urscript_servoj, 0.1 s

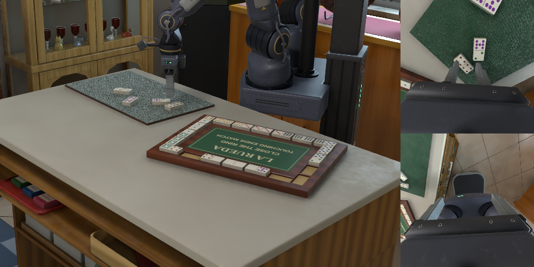R joints -52 16 -2 91 -12 89 52, 309 3 316, 0 0 -100, 0 -100 0, 110. L joints 63 11 32 120 -33 45 10, 307 404 62, 0 0 -100, 32 -95 0, 37. Torso joints 482. Base. Camera -447 2178 713, 32 -87 -38, -93 -35 3
servoj([-0.9127, 0.2773, -0.0340, 1.5810, -0.2113, 1.5585, 0.9107]) # right
rq_move(0) # right
servoj([1.0995, 0.1872, 0.5668, 2.0927, -0.5814, 0.7876, 0.1688]) # left
rq_move(170) # left
set_torso([0.482])
set_base([0.000, 0.000, 0.0000])

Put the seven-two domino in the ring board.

servoj([1.0016, 0.2668, 0.5546, 2.0476, -0.6474, 0.8103, 0.3508]) # left
